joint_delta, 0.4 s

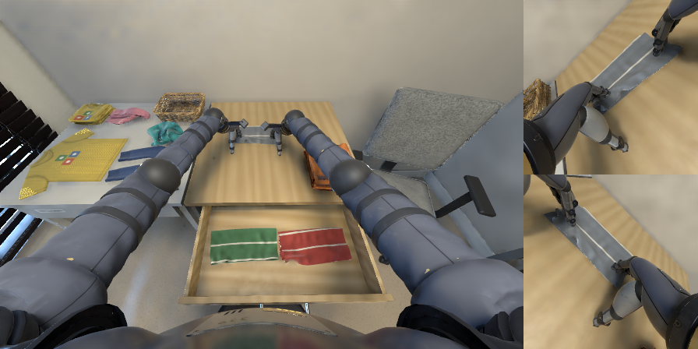R joints 64 -1 -45 27 38 -49 8, 755 -65 825, -5 6 -100, 97 22 -3, 96, tips 15 -12 123, 21 106 124, 4 106 125, -12 107 121, -28 105 102. L joints 65 5 -48 28 45 -49 6, 763 121 828, -5 -6 -100, -98 19 4, 96, tips 15 12 123, 21 -105 124, 4 -106 125, -12 -107 122, -28 -105 102. Torso joints 703. Base. Head 0 52. Camera 126 0 1407, 61 0 -79, 0 -100 0

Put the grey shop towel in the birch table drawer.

R497499500497498506500500t500500500i500500500m500500500r500500500l500500500 L482515495539487492526500t500500500i500500500m500500500r500501500l501500501 B500500500 E499500
